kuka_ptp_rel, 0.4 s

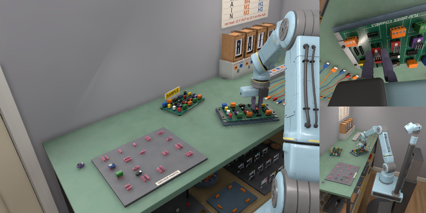R joints 52 34 11 96 -24 61 158, 441 -368 52, -1 1 -100, 53 85 0, 16. Torso joints 437. Base. Camera -110 469 577, 75 -47 -47, -57 -82 -8

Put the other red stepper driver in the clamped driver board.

PTP_REL {A1 0.15, A2 1.07, A3 -0.08, A4 0.38, A5 0.80, A6 -1.52, A7 0.12}
GRIP(0.0)
